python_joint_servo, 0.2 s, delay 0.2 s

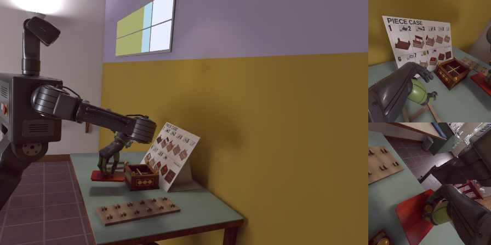R joints 74 34 -93 104 -71 93 65, 314 -121 91, 0 8 -100, -100 -6 0, 15, tips 16 29 125, 21 61 126, 3 57 125, -10 40 66, -21 39 59. L joints 54 44 -60 79 115 -54 -8, 513 119 138, -38 -60 -70, -83 56 -3, 34, tips 15 -22 125, 23 -71 126, 6 -71 126, -10 -40 66, -22 -39 60. Torso joints 454. Base. Camera -259 -1228 535, 66 73 -15, 75 -66 10
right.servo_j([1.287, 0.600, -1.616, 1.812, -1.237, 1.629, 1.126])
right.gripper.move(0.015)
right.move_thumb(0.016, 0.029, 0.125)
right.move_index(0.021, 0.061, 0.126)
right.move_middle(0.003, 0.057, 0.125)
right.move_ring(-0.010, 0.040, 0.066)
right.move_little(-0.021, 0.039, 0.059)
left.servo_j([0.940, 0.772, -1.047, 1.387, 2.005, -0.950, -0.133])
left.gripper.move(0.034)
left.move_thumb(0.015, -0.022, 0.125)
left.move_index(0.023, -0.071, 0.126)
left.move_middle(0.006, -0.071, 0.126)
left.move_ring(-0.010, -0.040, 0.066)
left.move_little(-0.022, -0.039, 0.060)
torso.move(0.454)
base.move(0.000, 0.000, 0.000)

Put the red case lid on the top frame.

right.servo_j([1.343, 0.606, -1.519, 1.713, -1.119, 1.538, 1.402])
right.gripper.move(0.001)
right.move_thumb(0.015, 0.043, 0.121)
right.move_index(0.020, 0.055, 0.124)
right.move_middle(0.004, 0.049, 0.121)
right.move_ring(-0.010, 0.040, 0.065)
left.servo_j([0.940, 0.773, -1.047, 1.387, 2.005, -0.950, -0.132])
left.move_thumb(0.015, -0.021, 0.124)
left.move_index(0.023, -0.071, 0.125)
left.move_middle(0.005, -0.071, 0.126)
left.move_little(-0.021, -0.039, 0.060)
base.move(0.000, 0.000, 0.001)
